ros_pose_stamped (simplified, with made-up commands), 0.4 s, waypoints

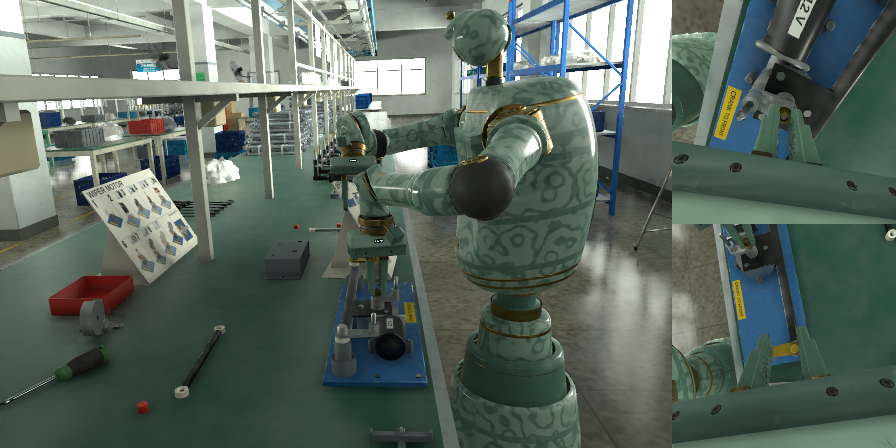R 408 57 228, -1 54 -84, 100 1 0, 28. L 351 290 104, 0 0 -100, 98 21 0, 12. Base. Camera 332 1311 500, 9 -96 -25, -100 -9 -4
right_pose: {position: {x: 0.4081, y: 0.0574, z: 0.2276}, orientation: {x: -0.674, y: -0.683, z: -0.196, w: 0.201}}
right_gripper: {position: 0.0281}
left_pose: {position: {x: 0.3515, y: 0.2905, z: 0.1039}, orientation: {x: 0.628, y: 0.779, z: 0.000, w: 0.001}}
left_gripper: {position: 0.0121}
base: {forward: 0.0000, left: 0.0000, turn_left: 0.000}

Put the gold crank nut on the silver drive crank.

right_pose: {position: {x: 0.4083, y: 0.0570, z: 0.2275}, orientation: {x: -0.674, y: -0.683, z: -0.196, w: 0.201}}
left_pose: {position: {x: 0.3520, y: 0.2895, z: 0.1045}, orientation: {x: 0.628, y: 0.779, z: 0.000, w: 0.001}}
left_gripper: {position: 0.0225}
